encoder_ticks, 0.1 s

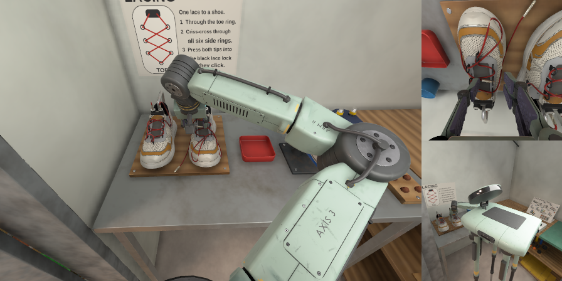R joints 71 103 -74 116 81 -88 62, 743 -128 136, 45 -19 -87, 29 95 -6, 48. Torso joints 598. Base. Head -17 41. Camera 236 -25 516, 72 -22 -66, -29 -96 0
2861,3220,1207,3366,2973,1046,2753,48,598,0,0,2048,1853,2518

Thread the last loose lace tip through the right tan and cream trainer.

2860,3210,1193,3364,2958,1054,2750,48,598,0,0,2048,1854,2518
